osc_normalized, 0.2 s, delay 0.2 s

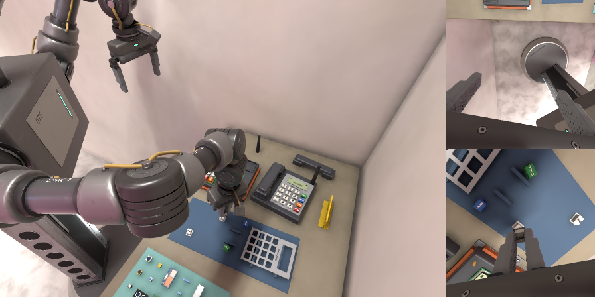R 565 -225 75, -10 0 -99, -93 -35 9, 13. L 376 71 394, 0 0 -100, -76 -65 0, 110. Base. Camera 495 -614 754, 12 69 -71, 98 -19 -1

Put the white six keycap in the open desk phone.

[0.034, 0.314, 0.002, 0.044, 0.058, -0.511, 0.79, 0.000, 0.000, 0.000, 0.000, 0.000, 0.000, -1.00, 0.000, 0.000, 0.000]
